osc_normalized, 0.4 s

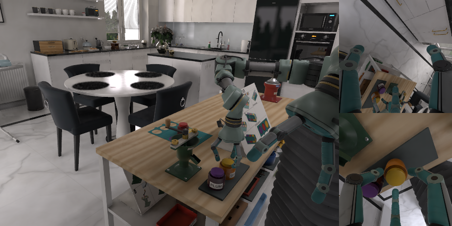R 408 -116 87, 0 0 -100, -96 28 0, 62, tips 0 -38 147, 34 20 147, -34 19 147. L 480 283 331, 54 8 -84, 76 39 52, 142, tips 0 82 147, 71 -41 147, -71 -41 147. Base. Camera 713 624 566, -9 -93 -36, -100 8 3

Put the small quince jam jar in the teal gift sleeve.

[0.000, -0.002, -0.026, -0.002, 0.004, -0.015, 0.35, 0.000, 0.038, 0.000, -0.034, -0.015, 0.000, 0.029, -0.022, 0.000, 0.000, 0.000, 0.000, 0.000, 0.000, 0.000, -1.00, 0.000, 0.000, 0.000, 0.000, 0.000, 0.000, 0.000, 0.000, 0.000, 0.000, 0.000, 0.000]
